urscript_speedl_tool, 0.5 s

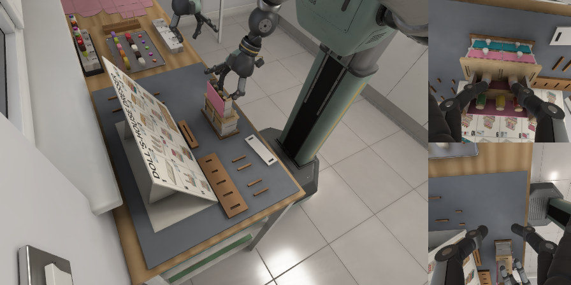R -72 467 798, 1 100 0, 88 -1 47, 36, tips 0 -28 145, 23 102 130, 0 26 147, -23 102 129. L 63 531 580, -35 92 -19, 49 0 -87, 36, tips 0 28 145, 23 -103 129, 0 -26 146, -23 -102 129. Base. Camera 1471, 4 81 58, 100 -5 0

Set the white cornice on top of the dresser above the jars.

speedl(in_tool([0.000, 0.000, 0.000, 0.00, 0.00, 0.00]), a=5) # right
rq_move(183) # right
set_thumb([0.000, 0.000, 0.000]) # right
set_index([0.000, 0.000, 0.000]) # right
set_middle([0.000, 0.000, 0.000]) # right
set_ring([0.000, 0.000, 0.000]) # right
speedl(in_tool([0.037, 0.001, -0.075, 0.00, 0.00, 0.00]), a=5) # left
rq_move(182) # left
set_thumb([0.000, 0.000, 0.000]) # left
set_index([0.000, 0.000, 0.000]) # left
set_middle([0.000, 0.000, 0.000]) # left
set_ring([0.000, 0.000, 0.000]) # left
set_base([0.000, 0.000, 0.000])
